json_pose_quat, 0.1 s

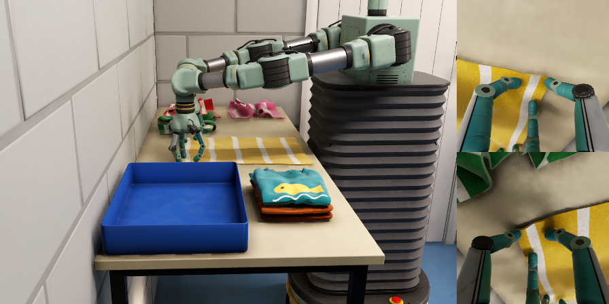R 667 -49 21, 3 3 -100, -74 68 0, 45, tips 0 -31 147, 26 16 146, -26 15 146. L 662 182 22, 0 0 -100, 68 73 0, 45, tips 0 30 146, 26 -15 146, -26 -15 146. Base. Camera 600 1597 506, -5 -95 -31, -100 5 1
{"right": {"position": [0.667, -0.049, 0.021], "rotation": [0.019, -0.401, 0.916, 0.010], "gripper": 0.045, "thumb": [0.000, -0.031, 0.147], "index": [0.026, 0.016, 0.146], "middle": [-0.026, 0.015, 0.146]}, "left": {"position": [0.662, 0.182, 0.022], "rotation": [0.000, -0.364, -0.931, 0.001], "gripper": 0.045, "thumb": [0.000, 0.030, 0.146], "index": [0.026, -0.015, 0.146], "middle": [-0.026, -0.015, 0.146]}, "base": [0.000, 0.000, 0.000]}

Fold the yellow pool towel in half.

{"right": {"position": [0.667, -0.049, 0.020], "thumb": [0.000, -0.030, 0.146], "index": [0.026, 0.016, 0.147], "middle": [-0.026, 0.015, 0.147]}, "left": {"position": [0.662, 0.182, 0.021], "thumb": [0.000, 0.030, 0.147], "index": [0.025, -0.015, 0.146], "middle": [-0.027, -0.015, 0.146]}}
